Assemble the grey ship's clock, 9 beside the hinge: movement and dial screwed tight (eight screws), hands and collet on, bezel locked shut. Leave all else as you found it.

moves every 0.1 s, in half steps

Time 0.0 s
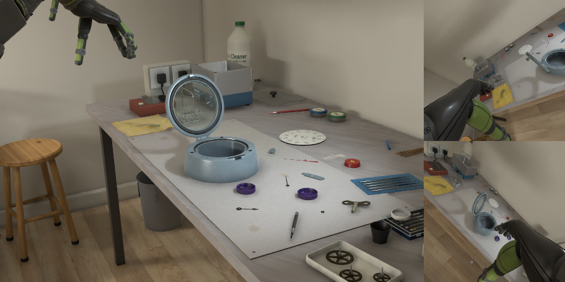C519 R437554546501600501580499560096t515488623i521606624m504606625r487607622l472604602e401532461 L399539632500600500420500440096t515512623i521394624m504394625r487393622l472396602e324512667

R497498501 L497498501
R496498502
R494498506503500502500
R491496511508502506500
R485496519512504511500
R478496526517506514500
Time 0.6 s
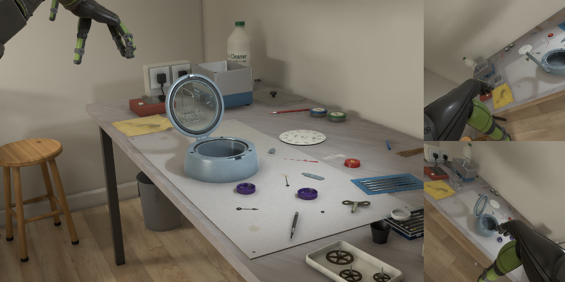C519 R436554548496600506581500559096t515488623i521606624m504606625r487607622l472604602e401533461 L400539632500600500420500440096t515512623i521394624m504394625r487393622l472396602e324512667

R473496533521508519500
R470492538525508524500
R466488544529510529500
R461484548532514536500
R457478553534516542500
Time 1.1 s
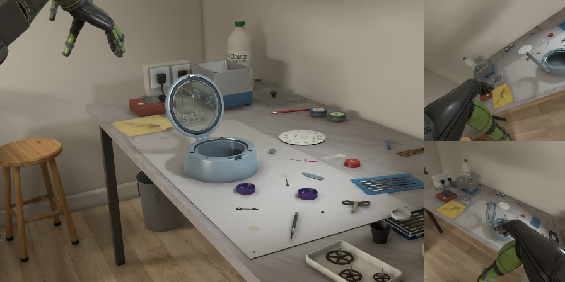C519 R427552560474591531585507552096t515488623i521606624m504606625r487607622l472604602e402533462 L400539632500600500420500440096t515512623i521394624m504394625r487393622l472396602e324512667

R455470557538516547500
R453464555540520555500e504496501
R454456554539522564500e504496501
R457446553540524570500e505500503
R462440549537524578500e507504504
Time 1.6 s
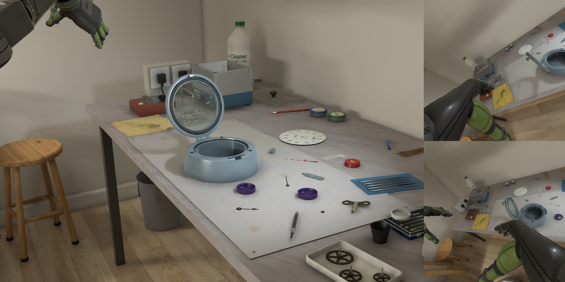C519 R414540577444549567582536543096t515488623i521606624m504606625r487607622l472604602e403534464 L400539632500600500420500440096t515512623i521394624m504394625r487393622l472396602e324512667

R468432544537524585500e506504506
R478428540534526593500e507502507
R490426537532524600500e509502508
R503426531530522607500
R518430524527522612500
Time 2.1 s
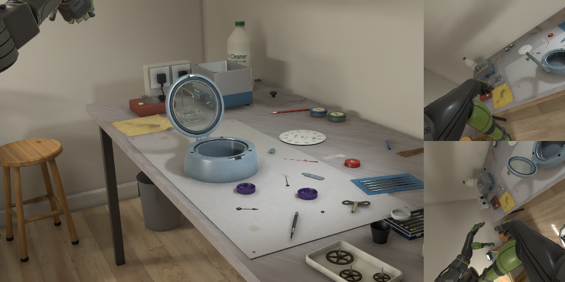C519 R411518588453471583537580548096t515488623i521606624m504606625r487607622l472604602e405534466 L400539632500600500420500440096t515512623i521394624m504394625r487393622l472396602e324512667

R528440519524520615500
R539448514524518619500
R548462511522516623500
R558474507522514625500
R562488505521512627500
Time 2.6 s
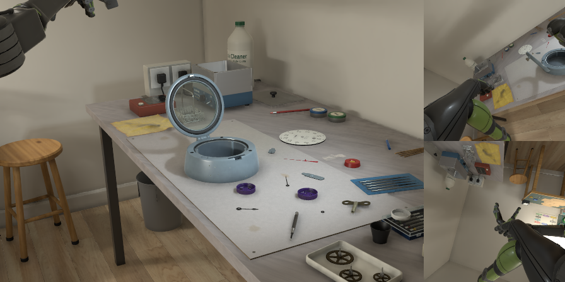C519 R426504591526438574456561566096t515488623i521606624m504606625r487607622l472604602e407536468 L400539632500600500420500440096t515512623i521394624m504394625r487393622l472396602e324512667

R560504504521510627500
R558516503525510628500
R553524504527512629500
R542522509531512626500
R522516514530512616500
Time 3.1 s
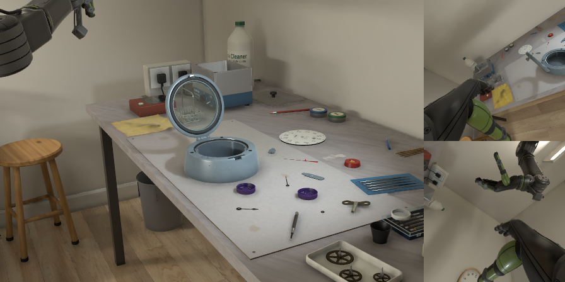C519 R444511591581493559442469575096t515488623i521606624m504606625r487607622l472604602e410536472 L400539632500600500420500440096t515512623i521394624m504394625r487393622l472396602e324512667

R504522519527514607500
R491528518522514601500e521496531
R482538517515514597500e519492532
R472544513511514589500e517494536
R462550511505516583500e517498536
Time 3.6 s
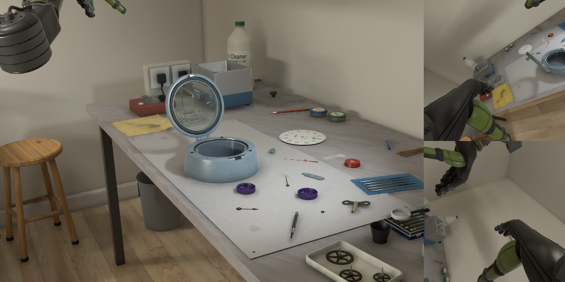C519 R442523596564556553506427568096t515488623i521606624m504606625r487607622l472604602e415536480 L400539633500600500420500440096t515512623i521394624m504394625r487393622l472396602e324512667

R457550507499518577500e518498531
R450550503496516572500e514494529
R449548497491516564500
R448542492489516555500
R447540489487516549500
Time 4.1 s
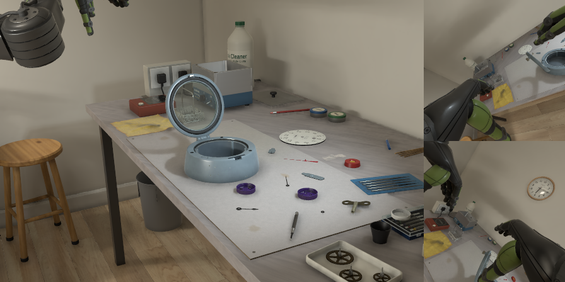C519 R428538596524587543558451565096t515488623i521606624m504606625r487607622l472604602e419535488 L400539633500600500420500440096t515512623i521394624m504394625r487393622l472396602e324512667

R451534487485516540500
R455528484486514536500
R460524485486512529500
R464520486487510523500
R471514486488508518500
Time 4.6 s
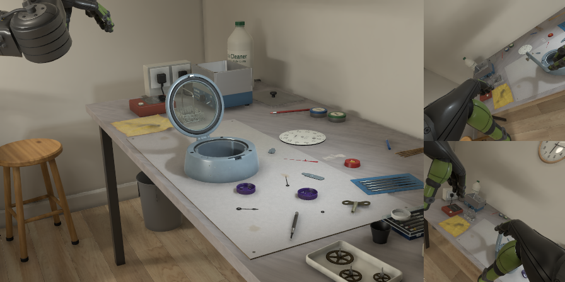C519 R416547591499595530577481561096t515488623i521606624m504606625r487607622l472604602e421534493 L400539632500600500420500440096t515512623i521394624m504394625r487393622l472396602e324512667

R479508488491506513500
R486506493494504508500
R489502498497502505500
R493500500
hold
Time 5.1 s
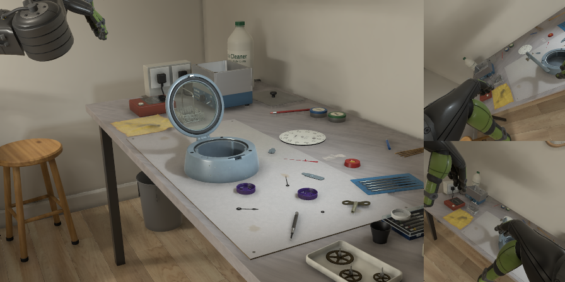C519 R413549589492596526580491559096t515488623i521606624m504606625r487607622l472604602e421533495 L400539632500600500420500440096t515512623i521394624m504394625r487393622l472396602e324512667

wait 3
R496496499
hold
R496496499
hold
hold
L462508518496500492500
L429518534492500487500
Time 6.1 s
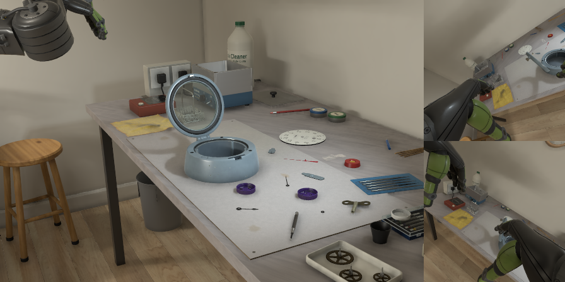C519 R413549589492596526580490559096t515488623i521606624m504606625r487607622l472604602e421533495 L397540634502600499420501440096t515512623i521394624m504394625r487393622l472396602e321514669

L415522544491498484500
R493496503 L415522544491498484500
L417522541490500486500
L420522538490500486500e385532532
L420522538490498486500
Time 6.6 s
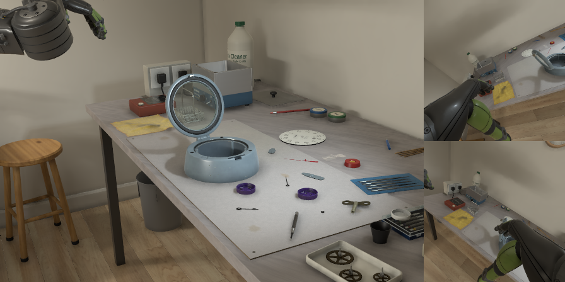C519 R412549589493596526580490559096t515488623i521606624m504606625r487607622l472604602e421533495 L376546645517598490422507438096t515512623i521394624m504394625r487393622l472396602e292524683

L425520537492498487500
L451512523496500492500
L483502508
hold
hold
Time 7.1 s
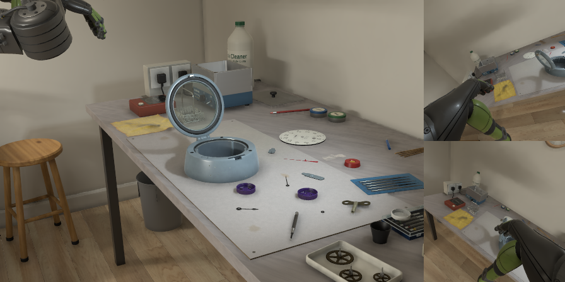C519 R412549589493596526580490559096t515488623i521606624m504606625r487607622l472604602e421533495 L365549650523596486422510438096t515512623i521394624m504394625r487393622l472396602e275529684

hold
hold
L494496498
hold
L497496498
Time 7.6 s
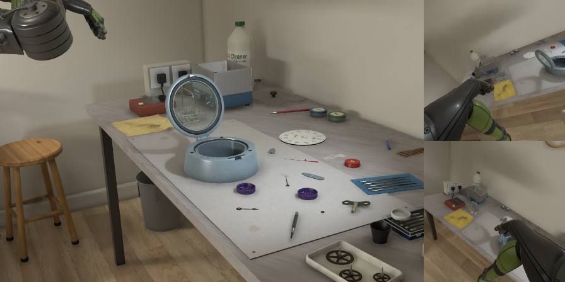C519 R412549589493596526580490559096t515488623i521606624m504606625r487607622l472604602e421533495 L365549650523596487422510438096t515512623i521394624m504394625r487393622l472396602e275529684

hold
hold
hold
Rt505503501i500503499
Rt534524502i501513494m500508499r500503499
Rt556554489i503522488m500522495r499512496l498504497
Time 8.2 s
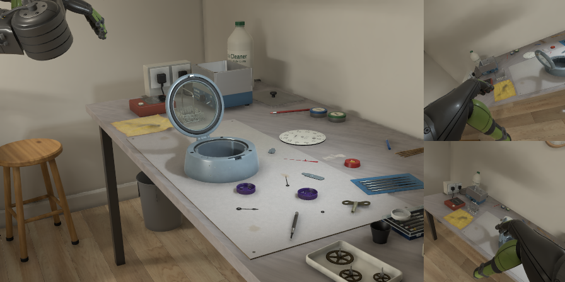C519 R412549589493596526580490559096t538502625i522614621m504612625r487609621l472605602e421533495 L365549650523596487422510438096t515512623i521394624m504394625r487393622l472396602e275529684

Rt551579468i505531477m500535486r497524488l494507495
Rt513586454i504524480m500531484r496527484l491513489
Rt484563462m501519487l491515486
Rm501510491r498510492l494511489
Rt490508496i499500500m500504496r499504496l497505494
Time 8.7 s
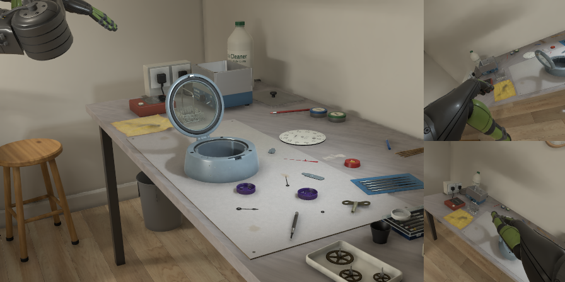C519 R412549589493596526580490559029t560601576i526639603m505650605r483640603l462618591e421533495 L365549650523596487422510438096t515512623i521394624m504394625r487393622l472396602e275529684

Rt497495505i494479516m499481513r500493505l499502498
Rt494480511i491447526m499432519r502455518l501481511
Rt484467511i493424518m501402486r505413499l509441508
Rt472458501i497439506m502422457r506416461l515425480
R498498499t473463496m502466457r505452451l512447458
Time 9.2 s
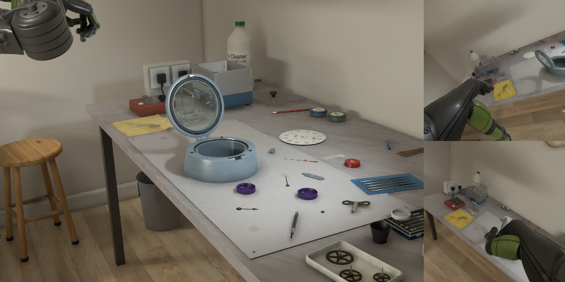C519 R412549589493596526580490559000t536562586i516559627m505546589r489544588l472545587e421533495 L365549650523596487422510438096t515512623i521394624m504394625r487393622l472396602e275529684

Rt481476496i501489498r502488469l509483463
Rt492491496i500496499
Rt497498498i500498500m500500495r500500494l501501495
Rt497498497i501495498l500500498 Lt505497501i500497499m500499500
Rt498498499i501496499 Lt534476501i501487494m500492499r500497499
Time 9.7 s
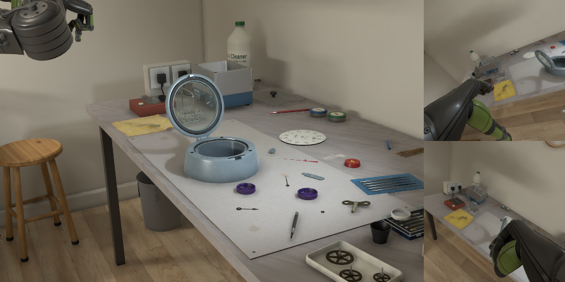C519 R412549589493596526580490559000t522545581i517548625m506544575r490540567l478539560e421533495 L365549650523596487422510438096t519510624i521392623m504393625r487393622l472396602e275529684

Rt499499499r500500499 L498498499t556446489i503478488m500478495r499488496l498496497
Lt551421468i505469477m500465486r497476488l494493495
Lt513414454i504476480m500469484r496473484l491487489
Lt484437463m500482487r497482487l491485486
Lt477467481m501490491r498490492l494489489
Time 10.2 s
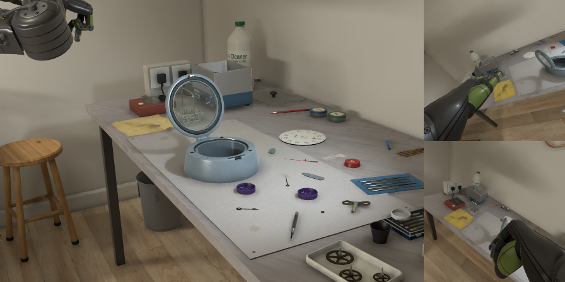C519 R412549589493596526580490559000t521544581i517548625m506544574r490540566l478539559e421533495 L365549650523596487422510438031t566403578i526361603m504352608r483362605l463383593e275529684

Lt489491497i499500500m500496496r499496496l497495494
Lt496506505i494521516m500520513r500507505l499498498
Lt494521512i491553526m499569518r502544518l501519511
Lt484534510i493576518m501598485r505586500l509559508
Lt472542501i497561506m502576457r506583462l515575480
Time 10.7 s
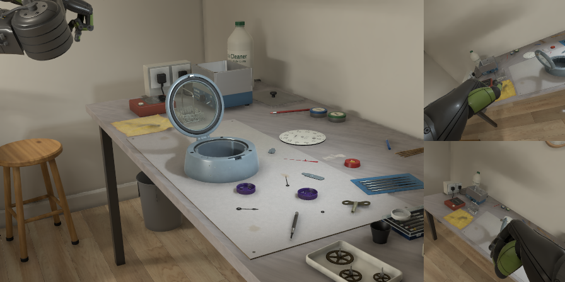C519 R412549589493596526580490559000t521544581i517548625m506544574r490540566l478539559e421533495 L365549650523596487422510438000t546425588i516427629m505440609r486432614l468427604e275529684

Lt472537494m502533458r505548447l512553458
Lt482522494i501511498m501507481l509517463
Lt491510496i500504499
Lt497503497m500501495r500501497l501499495
R498502499 L498502499t497502498i501505498l500500498
